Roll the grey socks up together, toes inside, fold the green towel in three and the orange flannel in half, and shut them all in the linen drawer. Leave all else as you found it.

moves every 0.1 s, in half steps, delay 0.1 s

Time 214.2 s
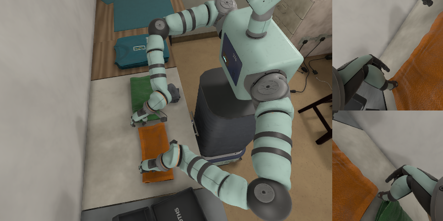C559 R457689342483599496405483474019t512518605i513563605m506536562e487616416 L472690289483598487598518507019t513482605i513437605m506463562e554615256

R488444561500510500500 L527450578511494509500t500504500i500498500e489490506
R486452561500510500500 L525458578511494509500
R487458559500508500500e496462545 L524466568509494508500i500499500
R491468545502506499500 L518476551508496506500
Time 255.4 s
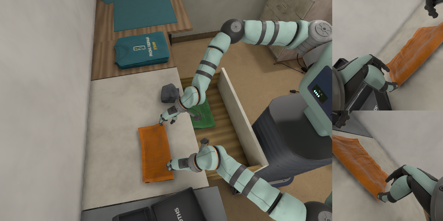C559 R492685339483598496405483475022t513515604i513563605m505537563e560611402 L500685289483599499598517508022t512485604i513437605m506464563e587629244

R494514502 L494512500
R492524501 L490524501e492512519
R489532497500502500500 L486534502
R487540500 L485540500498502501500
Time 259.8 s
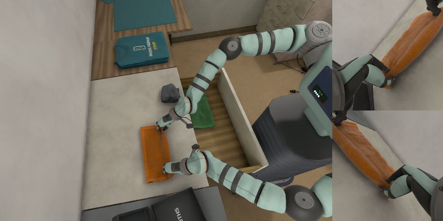C559 R485700339483599496405483476000t513532603i514548604m506538553e559625393 L493700289483598499598517507000t513468603i514453604m506462552e585638255

R506440500499500503500 L506440500501500502500
R515426501e500450519 L515426501501500504500e502458472
R524418503499500504500e501444523 L524418503500500506500
R533418504498500507500e506444534 L535416504500500506500
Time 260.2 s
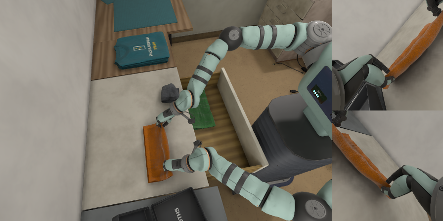C559 R486687339482598495405481476000t513532603i514548604m506538553e559616397 L494687289481598499598520507000t513468603i514453604m506462552e585631250

R542420506497498509500e511446541 L544420507501498508500
R551426509498498507500 L554428510500498506500
R560432510499500504500 L562434510499500504500
R562446510 L562444510499500503500
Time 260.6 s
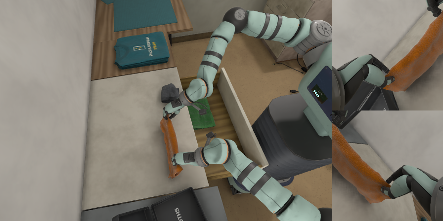C559 R496671340475597494406475476000t513532603i514548604m506538553e561603407 L504671291475597499596525508000t513468603i514453604m506462552e588622240

R556458510500500500500 L556456510
R542472508 L542472508
R527482504 L527482504
R513490502 L513490502
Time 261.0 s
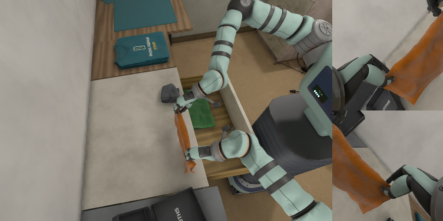C559 R506663342475597494407474476000t513532603i514548604m506538553e565596414 L515663292474597498596526508000t513468603i514453604m506462552e592617234

hold
hold
hold
hold
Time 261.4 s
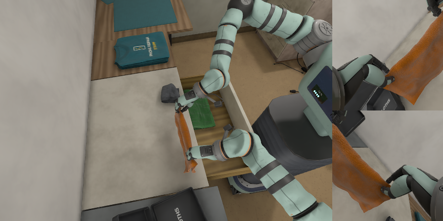C559 R507662342475597494406474476000t513532603i514548604m506538553e565595415 L516662293474597498596526508000t513468603i514453604m506462552e592616234

hold
hold
hold
hold
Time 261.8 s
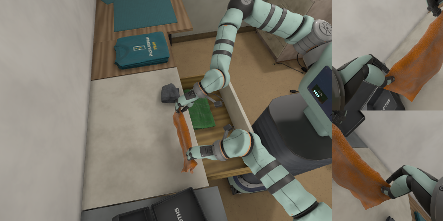C559 R507662342475597494406474476000t513532603i514548604m506538553e565595415 L516662293474597498596526508000t513468603i514453604m506462552e592616234

hold
hold
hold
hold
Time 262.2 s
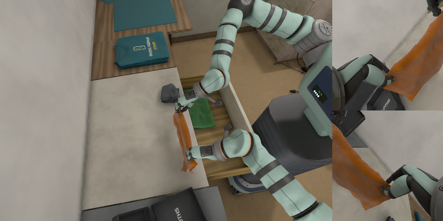C559 R507662342475597494406474476000t513532603i514548604m506538553e565595415 L516662293474597498596526508000t513468603i514453604m506462552e592616234

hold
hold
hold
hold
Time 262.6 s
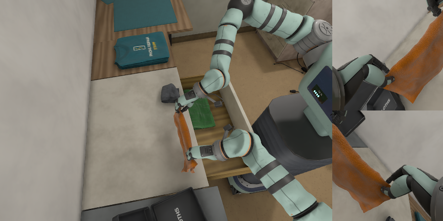C559 R507662342475597494406474476000t513532603i514548604m506538553e565595415 L516662293474597498596526508000t513468603i514453604m506462552e592616234

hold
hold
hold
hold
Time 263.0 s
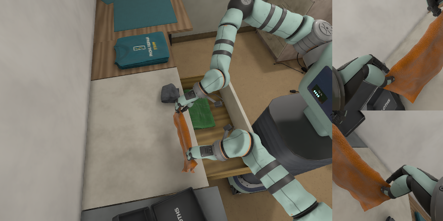C559 R507662342475597494406474476000t513532603i514548604m506538553e565595415 L516662293474597498596526508000t513468603i514453604m506462552e592616234

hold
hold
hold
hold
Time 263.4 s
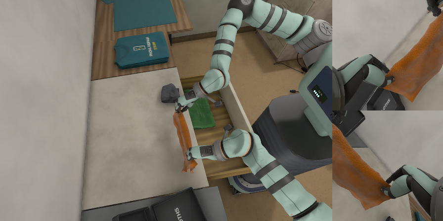C559 R507662342475597494406474476000t513532603i514548604m506538553e565595415 L516662293474597498596526508000t513468603i514453604m506462552e592616234

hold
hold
R514498504 L511498503
R525502507 L525502507
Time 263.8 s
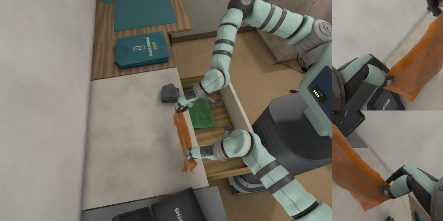C559 R507662342475597494406474476000t513532603i514548604m506538553e565595415 L516662293474597498596526508000t513468603i514453604m506462552e592616234

R542506512500502500500 L543506511500498500500
R557510515e505496515 L558510517500496500500e503500495
R569518518501502497500e507498517 L569516520499496498500
R574526521501504497500e501510516 L572524521497496497500
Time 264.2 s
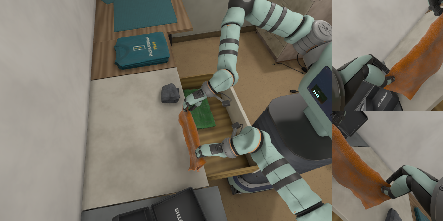C559 R517665345475597494406474477000t513532603i514548604m506538553e567595418 L526665295474597498596526510000t513468603i514453604m506462552e593617232

R566540517e497522511 L564538517495496497500
R553554515500502500500e492532501 L553554515491496499500
R538568509 L537568511487496498500
R528578504 L528578510485496499500
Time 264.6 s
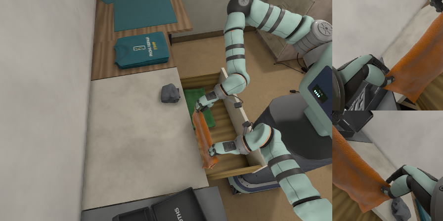C559 R530675349475597494406475479000t513532603i514548604m506538553e566599421 L539675299475597492596525511000t513468603i514453604m506462552e592621234

R520584504501500502500 L521584506485496500500
R516584503499500504500e487568485 L516584503488496502500
R509584501497500505500e490570482 L509584503491498505500e498556526
R503584501498500507500e495574483 L503586501494498508500e502554525
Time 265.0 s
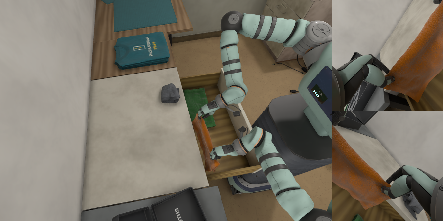C559 R534694349474596494406473479000t513532603i514548604m506538553e563614418 L542694300475595481596527511000t513468603i514453604m506462552e590633240

R500584500500500506500e498572482 L500584500498500507500e505550523
R500584500499500504500e502570479 L500582500499500504500e507548521
R503576501500500500500e502558480 L502576499500500500500e505540522
R509566501502500493500e503542482 L509568501502500493500e504530518
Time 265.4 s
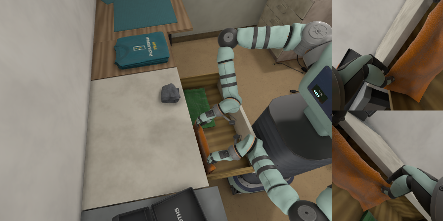C559 R534714349470595494407470479000t513532603i514548604m506538553e563629414 L542714300472594479594531511000t513468603i514453604m506462552e591645245

R518554503502500487500e501526485 L518554503501500485500e504520513
R527546504504500480500e500514485 L527546504502500480500e503512510
R531538505505500477500e498508488 L533540504503500478500
R535534506505500477500e499506490 L535534506503500476500
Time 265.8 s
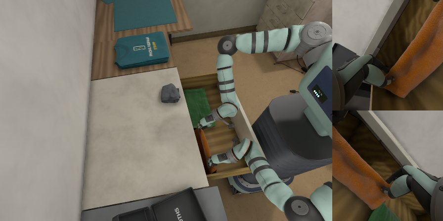C559 R538726350482598496404481479000t513532603i514548604m506538553e563636411 L546726301483597480597519512000t513468603i514453604m506462552e592650249

R538534507505500477500e499506490 L538532507503500476500
R540532506504500480500e501508489 L540532508503500478500t501490496
R542532506504500480500 L542534506502500480500
R540532506505500482500 L540532506503500482500
